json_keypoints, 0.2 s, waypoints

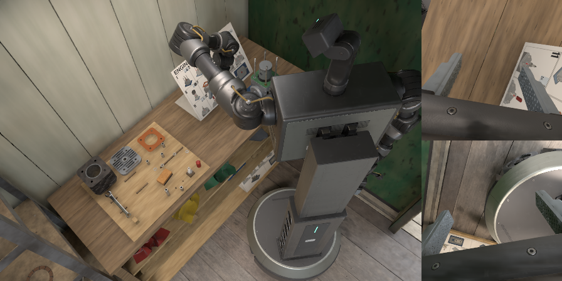R 107 -323 537, 0 0 -100, -97 26 0, 110. L 422 342 1008, -32 21 -92, 64 77 -5, 76. Base. Camera -609 366 2332, 52 2 -85, -11 -99 -9
{"right": {"points": [106.9, -323.4, 657.0, 169.6, -340.2, 536.9, 44.0, -306.6, 537.1]}, "left": {"points": [460.7, 316.6, 1118.3, 452.7, 378.3, 1005.1, 391.3, 304.9, 1010.0]}, "base": [0.0, 0.0, 0.000]}

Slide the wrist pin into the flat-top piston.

{"right": {"points": [107.9, -322.3, 657.9, 170.6, -339.3, 537.8, 45.1, -305.6, 537.9]}, "left": {"points": [459.9, 319.1, 1118.1, 452.0, 380.5, 1004.7, 390.6, 307.0, 1009.7]}, "base": [0.0, 0.0, 0.093]}
